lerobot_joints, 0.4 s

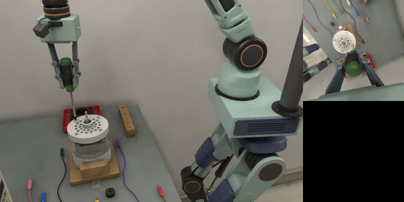R joints -6 29 4 78 -1 74 -77, 572 85 295, 0 1 -100, 100 -5 0, 26. Torso joints 386. Base. Camera 384 810 642, -6 -86 -51, -100 7 0
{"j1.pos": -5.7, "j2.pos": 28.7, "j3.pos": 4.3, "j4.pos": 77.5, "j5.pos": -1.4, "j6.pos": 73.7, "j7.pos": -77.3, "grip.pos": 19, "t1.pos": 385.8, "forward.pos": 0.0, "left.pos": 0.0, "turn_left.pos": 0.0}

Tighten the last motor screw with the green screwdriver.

{"j1.pos": -12.1, "j2.pos": 28.5, "j3.pos": -5.2, "j4.pos": 78.3, "j5.pos": 3.5, "j6.pos": 73.3, "j7.pos": -28.6, "grip.pos": 0, "t1.pos": 385.6, "forward.pos": 0.1, "left.pos": -0.1, "turn_left.pos": 0.0}
